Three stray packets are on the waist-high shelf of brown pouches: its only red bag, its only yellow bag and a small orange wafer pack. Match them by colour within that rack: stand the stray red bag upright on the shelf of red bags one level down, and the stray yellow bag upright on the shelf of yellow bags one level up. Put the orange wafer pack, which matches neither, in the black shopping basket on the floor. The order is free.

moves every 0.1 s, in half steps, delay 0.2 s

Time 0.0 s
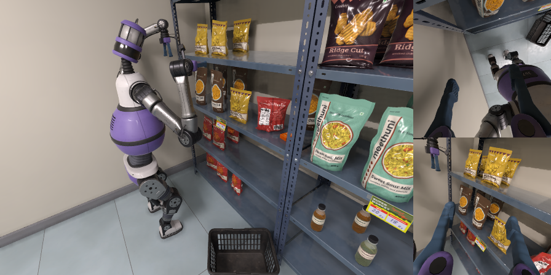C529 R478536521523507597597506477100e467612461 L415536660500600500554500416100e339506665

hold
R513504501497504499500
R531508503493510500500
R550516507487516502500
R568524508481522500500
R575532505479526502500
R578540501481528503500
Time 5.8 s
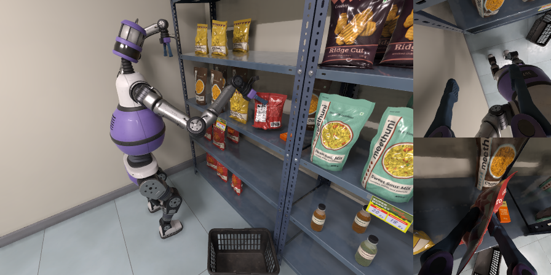C529 R571595516579560512514500401012e476605469 L415536661500600500553500416100e339505665

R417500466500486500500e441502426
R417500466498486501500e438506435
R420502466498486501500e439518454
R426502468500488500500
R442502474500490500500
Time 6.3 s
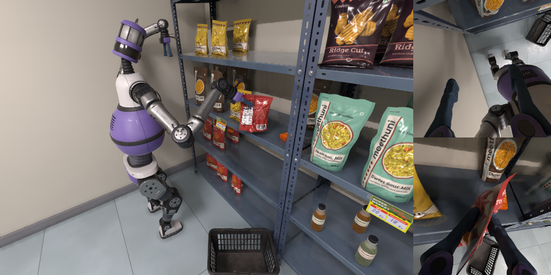C529 R549594507578559522527500404012e461606450 L415536660500600500553500416100e339506665

R459502482498494501500
R479502490
hold
hold
hold
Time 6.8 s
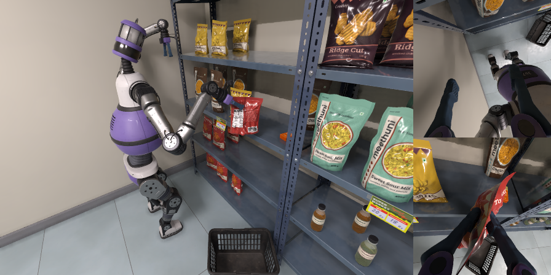C529 R537594501576559526533500406008e450613445 L415536660500600500553500416100e339505665

R500500500
hold
hold
hold
hold
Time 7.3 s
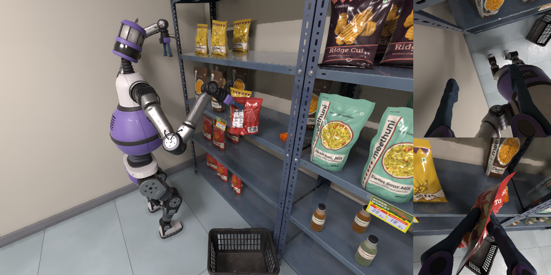C529 R537594502576559526533500406008e450613445 L415536660500600500554500416100e339505665

hold
hold
hold
hold
hold
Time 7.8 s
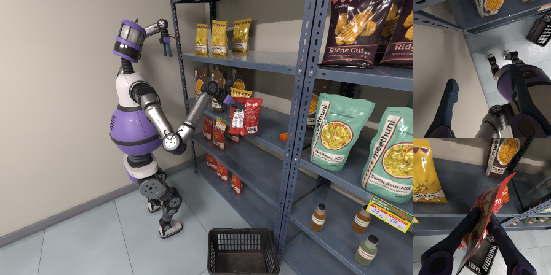C529 R537594502576559526533500406008e450613445 L415536660500600500554500416100e339505665

hold
hold
hold
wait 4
R476506489499498503500
R452514479498494508500
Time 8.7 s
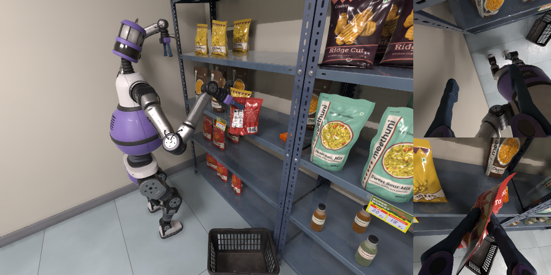C529 R537594502576559526533500406008e450613445 L415536660500600500554500416100e339505665

R437536477497492509500
R433560482497492509500
R443580494497490507500
R458594506498488504500
R474600515499488503500
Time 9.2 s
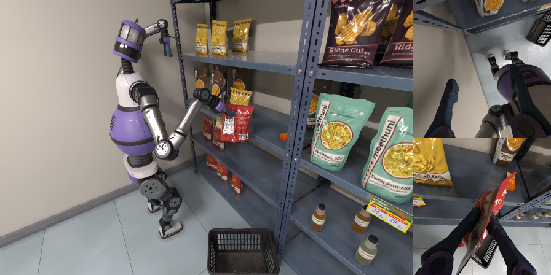C529 R523604497570565530539500408008e439621445 L415536660500600500554500416100e339505665

R483600521498490501500
R487602523500490500500
R487602523502490499500
R487600523502490499500
R488600525502490499500
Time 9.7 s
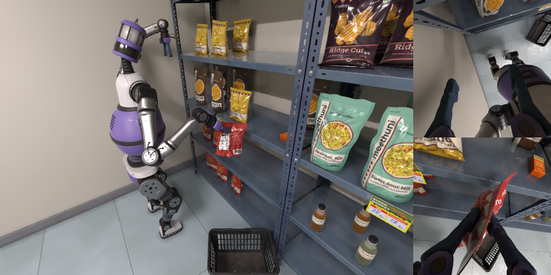C529 R517632502566566537548500412008e418633450 L415536660500600500554500416100e339505665

R488600525501490497500
R488600525501490497500
R487600523500490500500
R488600525502490499500
R493598529502490499500
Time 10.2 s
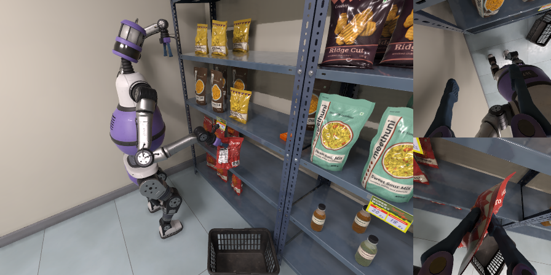C529 R513661509563564544557500418008e405638456 L415536660500600500554500416100e339505665

R499594534502490499500
R513584544501490497500
R526570554502492496500
R542548563
R552528568503498498500
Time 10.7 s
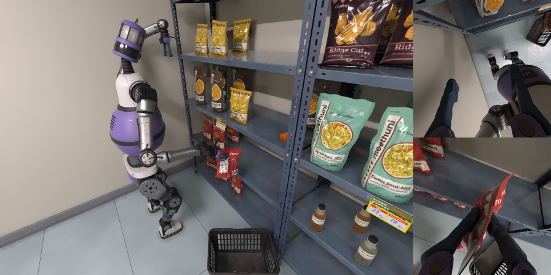C529 R514687519560562550565500424008e406641461 L415536660500600500554500416100e339505665

R558512570503498498500
R561504567502500496500
R561500567502500496500
R561500567503500498500
R561502567503500498500
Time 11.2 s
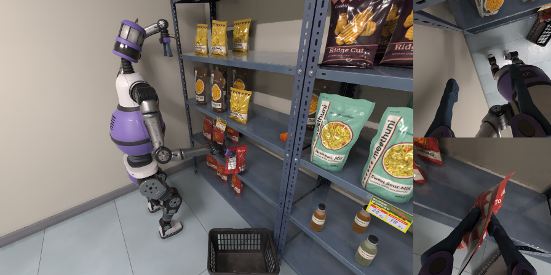C529 R530693538561559553566500425008e422647476 L415536660500600500554500416100e339505665

R560504566502500496500
R554514556
R543524543502502499500
R527532526
R515532512
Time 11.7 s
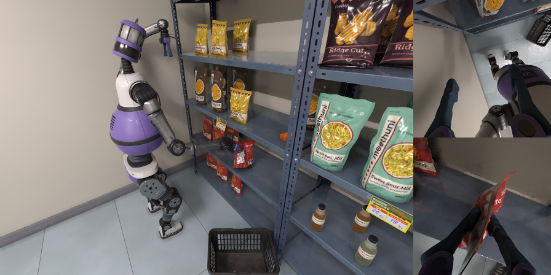C529 R546695556562556555566500425008e439646493 L415536660500600500554500416100e339505665

R507520503
hold
hold
hold
R500500500
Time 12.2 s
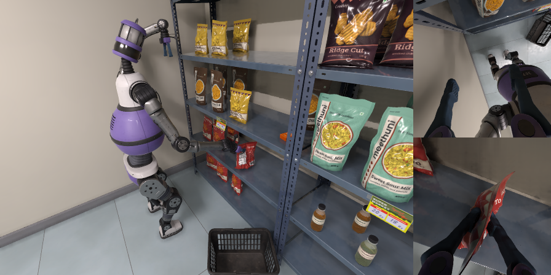C529 R549701559562556555566501425008e445643498 L415536660500600500554500416100e339505665

hold
hold
hold
hold
hold
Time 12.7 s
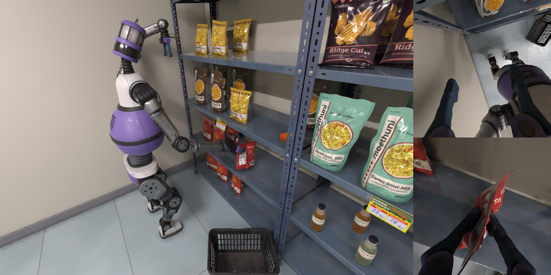C529 R549701558562556554566501425008e445643498 L415536660500600500554500416100e339505665

hold
R500500500500500500540
R500500500500500500540
R500500500500500500540
R500500500500500500540
R500500500500500500540
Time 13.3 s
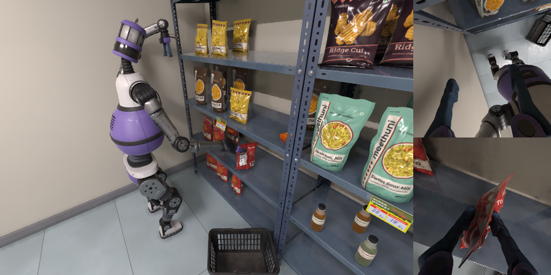C529 R549701559562556554566501425041e445643498 L415536660500600500554500416100e339505665

R500500500500500500540
R500500500500500500522
hold
hold
hold
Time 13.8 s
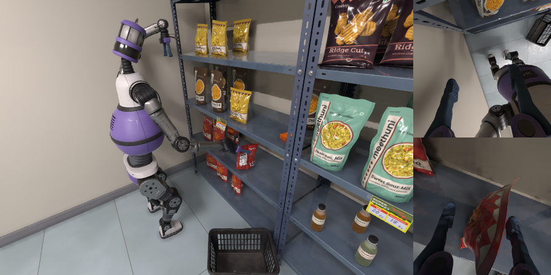C529 R549701559562556554566501425099e445643498 L415536660500600500554500416100e339505665

hold
hold
hold
R479496483e473514484
R457492464e449522462
R439488447499498498500e433520441
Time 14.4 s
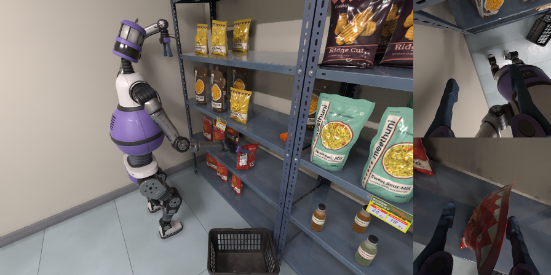C529 R549701559562556554566501425099e445643498 L415536660500600500554500416100e339505665

R431480435499496498500e430510427
R434464433498488504500e443496413
R442442438496480505500
R454424444493472507500
R462414450491468508500
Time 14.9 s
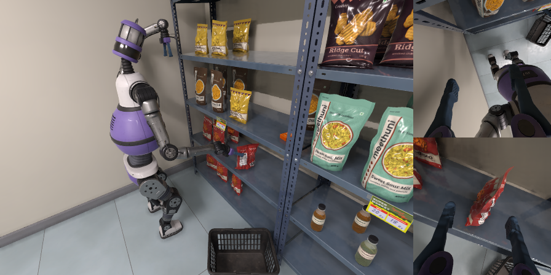C529 R533695544560557556569500427099e429647481 L415536660500600500554500416100e339506665

R467410454490464507500
R470410455490464507500
R475406459490462507500e535438434
R484402461492462506500e541440449
R494398466495462503500e547442462
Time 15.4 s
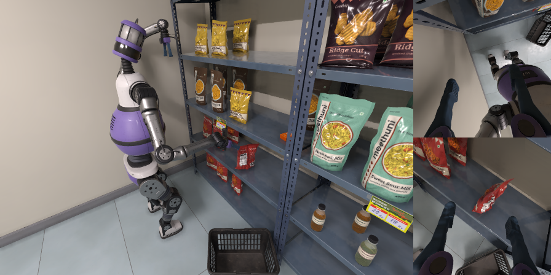C529 R522672530538566565587499450099e431634455 L415536660500600500554500416100e339506665

R506396472498462501500e554444474
R520396480500462500500e564448489
R530396487504464499500e573452505
R539400498507466500500e579456522
R547406510510468501500e585460537
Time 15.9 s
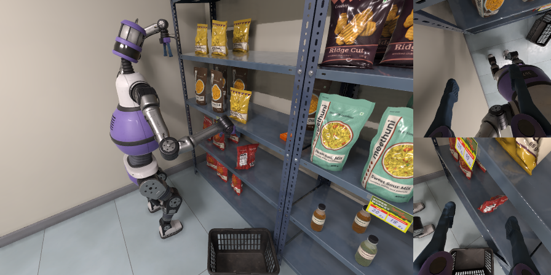C529 R522644521513570571599499483099e445618446 L415536660500600500554500416100e339506665

R553412525513470501500e588466557
R554418538513472501500e587468574
R555426555513476501500e584468591
R555434565513480501500e581464600
R553442573510482501500e570456602
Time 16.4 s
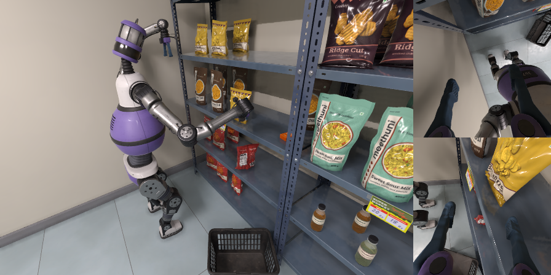C529 R535619525489562577599500514099e468608459 L415536660500600500553500416100e339506665

R549452573510484501500e560448602
R538464561508490502500
R527476544506494501500
R514488522
hold
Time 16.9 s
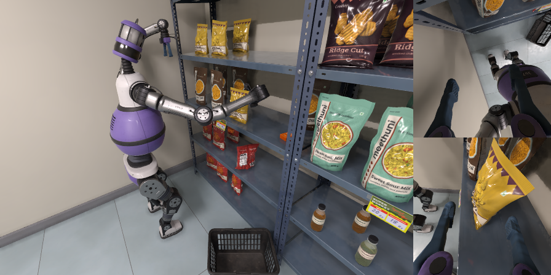C529 R548605543474554580595500531099e486595486 L415536660500600500553500416100e339506664

hold
hold
R501500502502500499500
R501500504
R498500518500498500500
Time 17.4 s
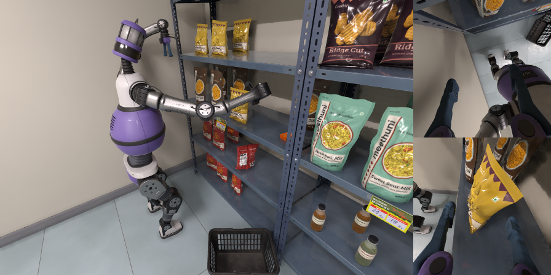C529 R550603546473553580595500532099e488592489 L415536660500600500554500416100e339506665

R494500535500496500500
R491500549500494500500
R491500556500494500500
R493500558500494500500
R491500556500494500500
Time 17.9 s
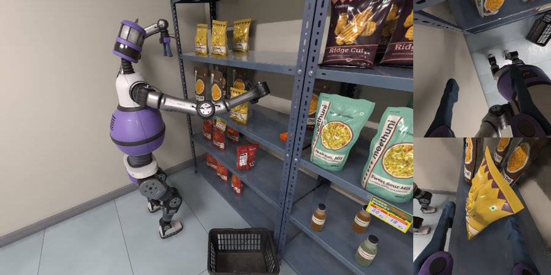C529 R549603553471552580594500535099e488591494 L415536660500600500554500416100e339506665

R492500546500496500500
R495500532500496500500
R499500517
hold
hold
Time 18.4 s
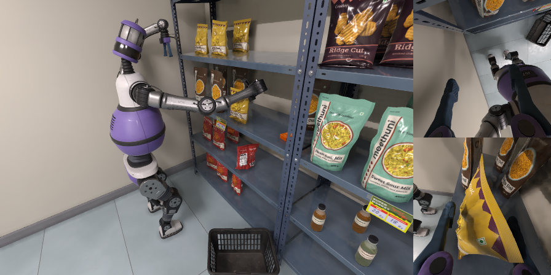C529 R547603567466552578592500539099e489589503 L415536660500600500554500416100e339506665

R499500498500500500460
R500500500500500500460
R500500500500500500460
R500500500500500500460
R500500500500500500460
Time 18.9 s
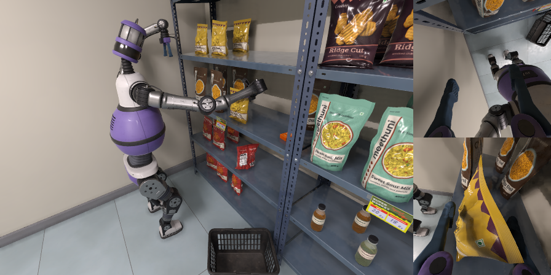C529 R547603567466552578592500540096e489589503 L415536660500600500554500416100e339506665

R500500500500500500490
R500500500500500500490
R500502500500500500490
R500502500500500500490
R500500500500500500490
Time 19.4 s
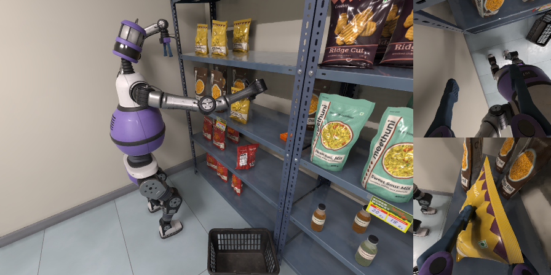C529 R547603567466552578592500540043e489589503 L415536660500600500554500416100e339506665

R500500500500500500490
R500500500500500500490
R500500500500500500490
R500500500500500500490
hold
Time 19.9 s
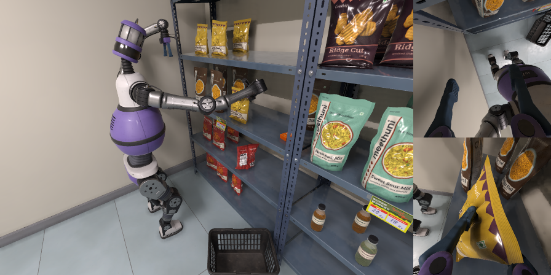C529 R547603567466552578592500540019e489589503 L415536660500600500554500416100e339506665

hold
R500500500500502500497
hold
hold
hold
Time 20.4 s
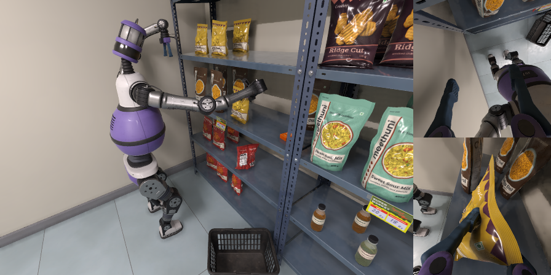C529 R547603568467552578592500539006e489589503 L415536660500600500554500416100e339506665

R500496500
R492478496
R481458486
R462460468503498501500
R441472450
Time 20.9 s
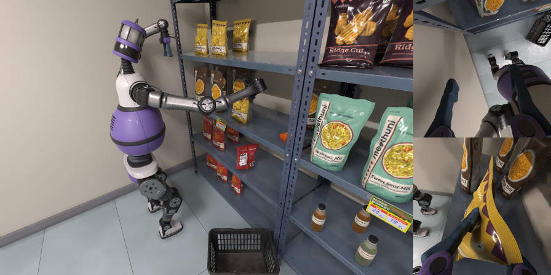C529 R546601567467552578592500539006e489590502 L415536660500600500554500416100e339506665

R431486440504500502500
R430492441e465542411
R442494452502498503500e470524429
R459496467e478514452
R479498483
